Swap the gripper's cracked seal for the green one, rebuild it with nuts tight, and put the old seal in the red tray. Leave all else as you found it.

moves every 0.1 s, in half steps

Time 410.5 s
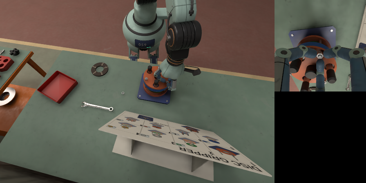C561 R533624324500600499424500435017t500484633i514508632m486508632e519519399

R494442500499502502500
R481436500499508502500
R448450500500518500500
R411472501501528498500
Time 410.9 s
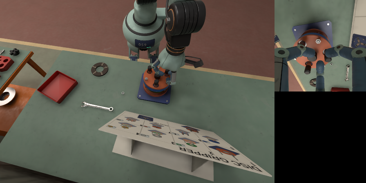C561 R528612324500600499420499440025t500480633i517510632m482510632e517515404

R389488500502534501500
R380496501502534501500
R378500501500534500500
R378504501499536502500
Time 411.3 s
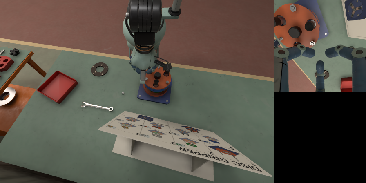C561 R502610325501600499408500462025t500480633i518510632m482510632e509514405

R382520502499536502500
R394542502500534500500
R427576500499534502500
R460602500501534503500
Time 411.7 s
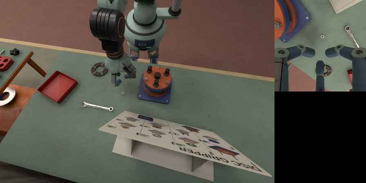C561 R480620325501600499401501488025t500480633i518510632m482510632e501518401

R487608502501528503500
R497598501499522502500
R502582501497512501500
R502564501
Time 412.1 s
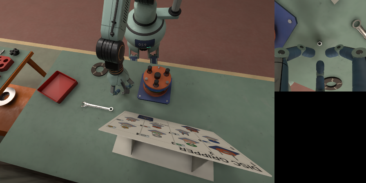C561 R478641325500600500400500504025t500480633i518510632m482510632e498526392

R502534501
hold
R500500500
hold
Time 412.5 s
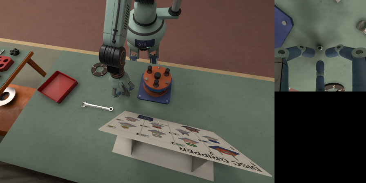C561 R478645325500600499400500504025t500480633i518510632m482510632e497527390

R500502500500496500500
R500514500500472500500
R502528501500446500500
R502532501500442500500
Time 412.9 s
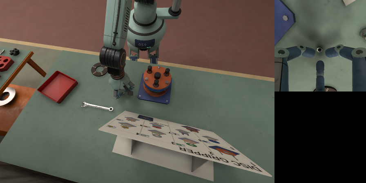C561 R478648325500600499401500483025t500480633i518510632m482510632e497529389

R502530501500452500500
R500524500500472500500
R500518500t500505500i496498500m504498500
R500508500
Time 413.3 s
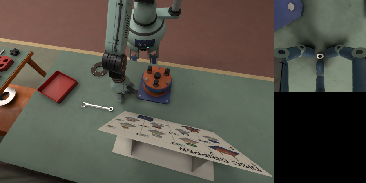C561 R479654325500600499408500461024t500481633i517510632m483510632e497532387

R500502500t500505500i496498500m504498500
Rt500504500i496498500m504498500
Rt500504500i496498500m504498500
Rt500504500i496498500m504498500
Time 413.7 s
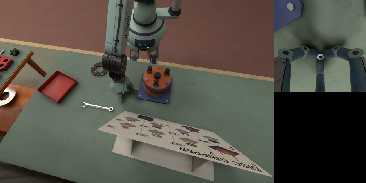C561 R479654326500600499408499462013t500486632i513507632m487508632e497532387

Rt500504500i496498500m504498500
Rt500501499i498499498m502498498
Rt500503497i494496495m506496495
Rt500506495i490494492m510494492
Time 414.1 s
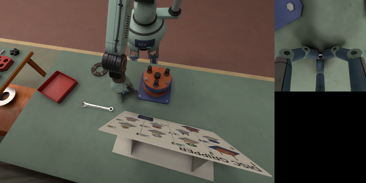C561 R479654326500600499408499462009t500488633i511507633m489507633e497532387

hold
Rt500506496
hold
hold
R500488500
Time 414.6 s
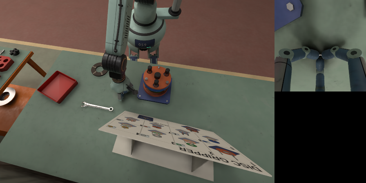C561 R479654325500600499408499462008t500488632i510506631m489506632e497532387

R500474500
R500458500
R500446500
R500430500500496500500
